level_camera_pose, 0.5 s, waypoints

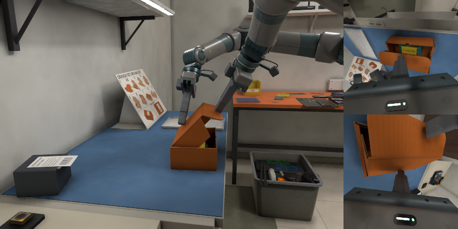R 32 247 944, -21 84 -50, -11 -53 -84, 0. L 157 194 909, -37 84 39, -12 38 -92, 0. Base. Camera 374, 0 23 97, 100 2 0
R508562486479584450489447416000 L539548477463584539488538408000 B500500500

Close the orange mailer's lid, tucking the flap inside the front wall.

R508563486479584450489447416000 L531558479463584539488538408000
